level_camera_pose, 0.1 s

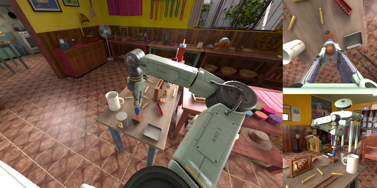R -27 392 404, 0 100 0, 71 0 -70, 21. Base. Camera 583, 0 65 76, 100 0 0
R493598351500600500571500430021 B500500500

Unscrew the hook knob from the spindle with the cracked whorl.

R493598351500600500596500473010
